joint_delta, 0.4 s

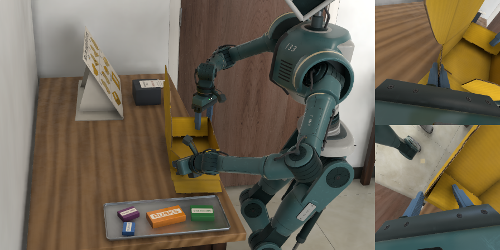R joints 54 33 -70 114 62 -101 110, 375 -102 62, 0 0 -100, 60 80 0, 70. L joints 37 59 -67 100 -62 18 -65, 485 161 39, 47 -75 -46, -84 -53 1, 2. Torso joints 402. Base. Camera 576 1699 976, -7 -89 -46, -100 6 4

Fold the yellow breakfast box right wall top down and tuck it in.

R547496464420527546152499 L511500485498485500515498 T499 B500500500
